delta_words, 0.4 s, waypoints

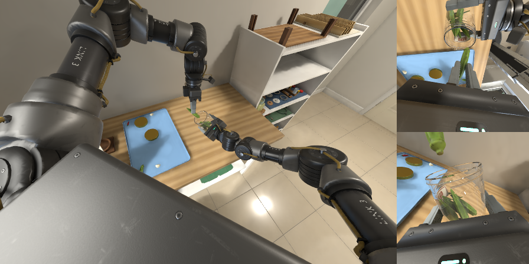R 40 572 495, -51 30 81, 64 -50 58, 82. L -26 447 465, -5 98 -20, 20 -19 -96, 14. Base. Head 26 53. Camera 720, 0 80 60, 100 0 0

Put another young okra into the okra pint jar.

R left 1 away 1 tipright 1 close 11 L down 2 away 1 tipaway 0 close 5 B500500499
